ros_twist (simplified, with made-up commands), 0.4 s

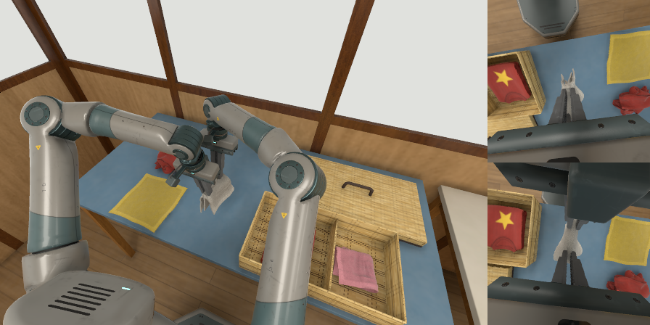R 576 100 1037, -17 0 -98, 0 100 0, 9. L 494 101 1036, 17 0 -99, 0 100 0, 10. Base. Camera 117 -188 1658, 64 26 -72, 38 -92 1

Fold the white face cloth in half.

right_twist: {linear: {x: -0.001, y: -0.003, z: 0.000}, angular: {x: 0.00, y: 0.00, z: 0.00}}
right_gripper: {position: 0.005}
left_twist: {linear: {x: 0.000, y: -0.004, z: 0.000}, angular: {x: 0.00, y: 0.00, z: 0.00}}
left_gripper: {position: 0.005}
cmd_vel: {linear: {x: 0.000, y: 0.005}, angular: {z: -0.001}}
